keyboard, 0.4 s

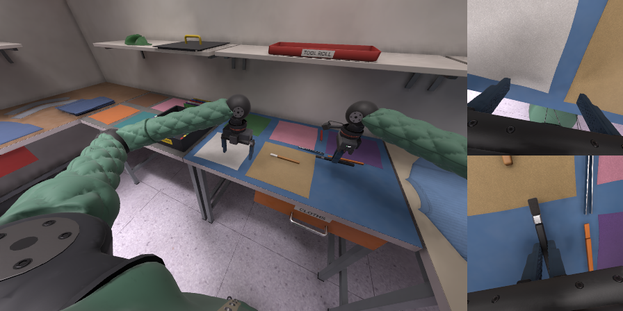R 435 451 496, 0 100 0, 40 0 91, 11. L 15 436 520, 0 100 0, 91 0 -41, 110. Base. Camera 1268, 0 65 76, 100 0 0

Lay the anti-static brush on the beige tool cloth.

R> a67 r1 w11 e1 x11
